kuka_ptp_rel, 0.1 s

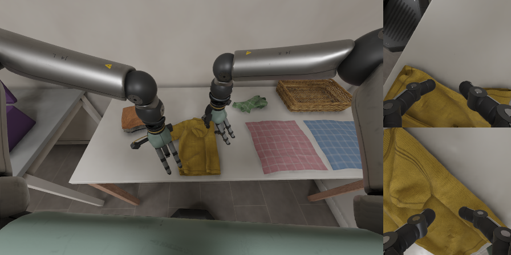R joints 107 20 -112 100 -71 13 -62, 520 -77 106, 1 1 -100, -63 -78 -1, 30, tips 0 -25 145, 23 98 133, 0 23 147, -23 101 131. L joints 115 32 -115 130 -68 8 40, 396 133 115, 0 1 -100, 82 57 1, 30, tips 0 25 145, 23 -103 129, 0 -23 146, -23 -102 129. Torso joints 693. Base. Camera 130 4 613, 61 3 -79, 4 -100 0

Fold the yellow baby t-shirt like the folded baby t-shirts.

R: PTP_REL {A1 0.58, A2 0.47, A3 -0.40, A4 2.23, A5 0.55, A6 -0.12, A7 5.76}
R: GRIP(30.0)
R: SET_index({index_x 0.0, index_y -1.2, index_z 0.7})
L: PTP_REL {A1 0.20, A2 0.25, A3 -0.58, A4 -1.44, A5 0.24, A6 0.42, A7 -5.68}
L: GRIP(30.5)
